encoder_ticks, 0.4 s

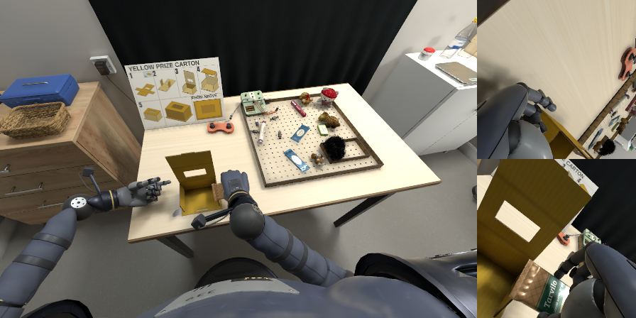R joints -1 10 -52 130 -33 -82 42, 391 -10 854, 30 3 -95, 95 9 31, 33, tips 15 13 125, 15 76 125, 6 45 63, -10 42 56, -22 41 51. L joints -7 47 -10 100 106 -50 79, 453 213 839, 21 -97 12, -38 4 92, 53, tips 15 -1 124, 15 -93 126, 7 -44 74, -10 -40 66, -21 -39 59. Torso joints 689. Head -7 54. Camera 122 -9 1391, 58 -7 -81, -13 -99 0
2042,2164,1455,3528,1675,1117,2527,33,15,13,125,15,76,125,6,45,63,-10,42,56,-22,41,51,1964,2586,1931,3186,3248,1475,2945,53,15,-1,124,15,-93,126,7,-44,74,-10,-40,66,-21,-39,59,689,1965,2667

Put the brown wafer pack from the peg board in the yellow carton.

2078,2019,1329,3391,1545,1056,2597,17,16,26,123,16,65,124,6,45,63,-11,42,56,-21,41,51,1965,2586,1930,3187,3247,1476,2948,53,15,-1,125,15,-93,126,7,-44,74,-10,-40,66,-21,-40,59,689,1965,2667
